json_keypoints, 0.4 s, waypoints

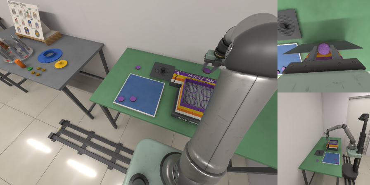R 605 -45 224, 15 0 -99, 0 -100 0, 44. Base. Camera -1 175 687, 53 20 -83, 36 -93 0
{"arm": {"points": [587.0, -44.9, 342.7, 605.1, -12.6, 224.1, 605.2, -76.9, 224.1]}, "base": [0.0, 0.0, 0.000]}

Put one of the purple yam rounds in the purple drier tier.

{"arm": {"points": [492.7, -69.9, 338.2, 510.2, -38.9, 219.5, 510.2, -100.9, 219.5]}}
